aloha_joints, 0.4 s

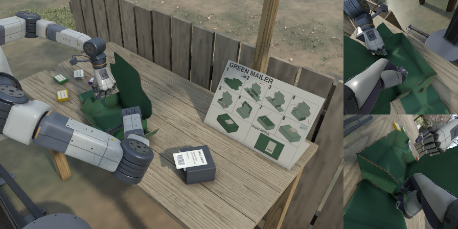R joints 55 41 -89 100 55 -28 -23, 508 -58 36, 35 3 -94, 12 99 8, 0, tips 17 37 105, 19 51 108, 7 45 62, -10 42 56, -22 42 51. L joints 72 43 -89 103 -95 68 146, 468 143 120, 0 34 -94, 5 94 34, 0, tips 38 -70 101, 20 -42 65, 6 -40 68, -10 -37 66, -22 -37 66. Torso joints 768. Base. Camera 28 -958 956, 46 61 -64, 80 -61 -1
[1.257, 0.746, -1.556, 1.794, -1.661, 1.188, 2.545, 0.00, 0.038, -0.070, 0.101, 0.020, -0.042, 0.065, 0.006, -0.040, 0.068, -0.010, -0.037, 0.066, -0.022, -0.037, 0.066, 0.960, 0.718, -1.554, 1.745, 0.968, -0.489, -0.403, 0.00, 0.017, 0.037, 0.105, 0.019, 0.051, 0.108, 0.007, 0.045, 0.062, -0.010, 0.042, 0.056, -0.022, 0.042, 0.051, 0.768, 0.000, 0.000, 0.000]

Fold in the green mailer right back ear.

[1.286, 0.723, -1.589, 1.792, -1.685, 1.269, 2.552, 0.00, 0.035, -0.066, 0.102, 0.020, -0.042, 0.064, 0.006, -0.040, 0.064, -0.010, -0.038, 0.060, -0.023, -0.038, 0.056, 0.959, 0.706, -1.571, 1.708, 0.994, -0.474, -0.431, 0.00, 0.021, 0.060, 0.089, 0.025, 0.029, 0.089, 0.007, 0.045, 0.062, -0.011, 0.042, 0.056, -0.022, 0.042, 0.051, 0.768, 0.000, 0.000, 0.000]
